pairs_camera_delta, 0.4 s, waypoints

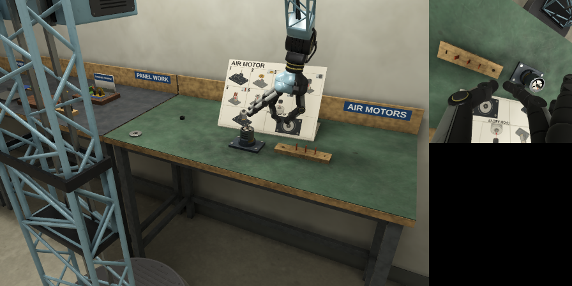R 251 -91 1202, -11 87 47, -99 -15 5, 8, tips 0 -17 175, 30 124 158, 0 15 178, -30 120 162. Camera 625, -2 -88 -47

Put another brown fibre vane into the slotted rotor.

position x=+115 y=+68 z=-26 rotation rx=+0.8 ry=+19.3 rz=+9.9 grip=+1 thumb thumb_x=+0 thumb_y=-1 thumb_z=+0 index index_x=+0 index_y=+0 index_z=+0 middle middle_x=+0 middle_y=+0 middle_z=+0 ring ring_x=+0 ring_y=+5 ring_z=-4
